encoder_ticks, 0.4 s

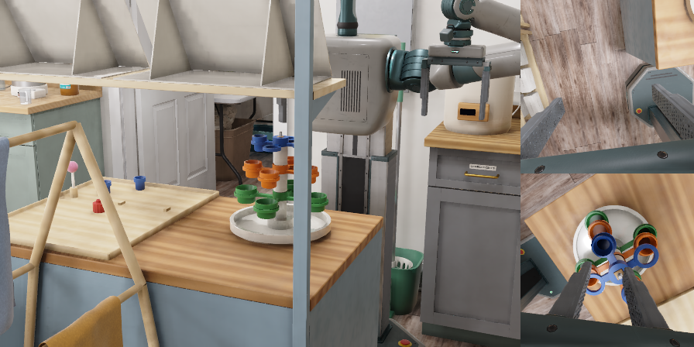R joints 117 9 -99 83 -64 89 19, 593 43 296, 0 0 -100, 80 -60 0, 46. L joints 123 72 -94 122 -66 108 -126, 427 402 303, 0 0 -100, 0 -100 0, 128. Torso joints 726. Base. Camera 2226 709 618, -88 -41 -26, -42 91 0
3376,2146,920,2994,1325,3055,2267,46,3448,2862,983,3433,1298,3273,611,128,726,0,0,2048

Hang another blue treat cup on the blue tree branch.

3404,2318,905,3166,1325,3051,2297,46,3448,2863,983,3432,1298,3274,609,128,725,0,0,2048
